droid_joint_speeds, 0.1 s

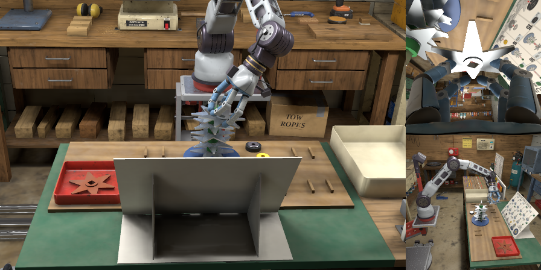R joints -8 37 79 -39 69 15, 937 -50 236, 10 -57 -81, 99 16 1, 59, tips 19 -38 146, 18 37 146, -18 14 142, -18 -14 142. Torso joints 422. Base. Camera 2215 -193 844, -88 7 -47, 7 100 3

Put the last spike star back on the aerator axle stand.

[0.00, -0.73, 0.84, -0.07, -0.43, -0.41, 0.65, 0.000, 0.000, 0.000, 0.000, 0.000, 0.000, 0.000, 0.000, 0.000, 0.000, 0.000, 0.000, 0.000, 0.000, 0.000, 0.00]
